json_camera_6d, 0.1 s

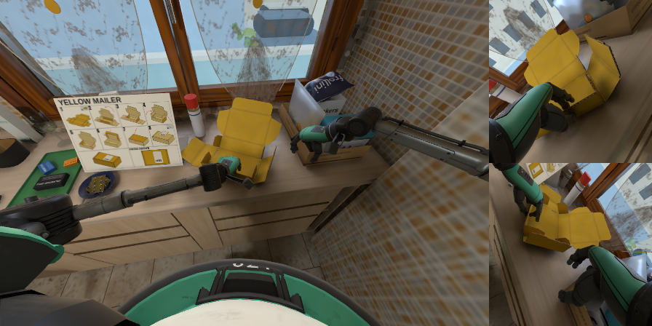R 213 -32 586, 6 59 81, -70 -55 46, 56, tips 15 11 124, 24 82 125, 6 82 125, -10 40 66, -22 39 59. L -39 50 655, 5 49 87, -28 84 -46, 10, tips 15 -43 122, 23 -82 129, 6 -55 126, -10 -40 63, -21 -39 57. Base. Head 3 50. Camera 579, 0 -64 -77
{"right": {"position": [0.213, -0.032, 0.586], "rotation": [-0.713, 0.591, -0.377, -0.699, -0.550, 0.457], "gripper": 0.056, "thumb": [0.015, 0.011, 0.124], "index": [0.024, 0.082, 0.125], "middle": [0.006, 0.082, 0.125], "ring": [-0.010, 0.040, 0.066], "little": [-0.022, 0.039, 0.059]}, "left": {"position": [-0.039, 0.050, 0.655], "rotation": [0.959, 0.218, -0.181, -0.278, 0.842, -0.463], "gripper": 0.010, "thumb": [0.015, -0.043, 0.122], "index": [0.023, -0.082, 0.129], "middle": [0.006, -0.055, 0.126], "ring": [-0.010, -0.040, 0.063], "little": [-0.021, -0.039, 0.057]}, "base": [0.000, 0.000, 0.000], "head": [0.059, 0.876]}

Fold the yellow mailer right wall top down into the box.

{"right": {"position": [0.213, -0.032, 0.586], "rotation": [-0.713, 0.591, -0.377, -0.699, -0.551, 0.457], "gripper": 0.056, "thumb": [0.015, 0.011, 0.124], "index": [0.024, 0.082, 0.125], "middle": [0.006, 0.082, 0.125], "ring": [-0.010, 0.040, 0.066], "little": [-0.021, 0.040, 0.059]}, "left": {"position": [-0.022, 0.052, 0.654], "rotation": [0.988, 0.119, -0.100, -0.153, 0.863, -0.481], "gripper": 0.000, "thumb": [0.020, -0.072, 0.105], "index": [0.022, -0.078, 0.129], "middle": [0.004, -0.032, 0.111], "ring": [-0.010, -0.040, 0.060], "little": [-0.020, -0.040, 0.054]}, "base": [0.000, 0.000, 0.000], "head": [0.059, 0.876]}
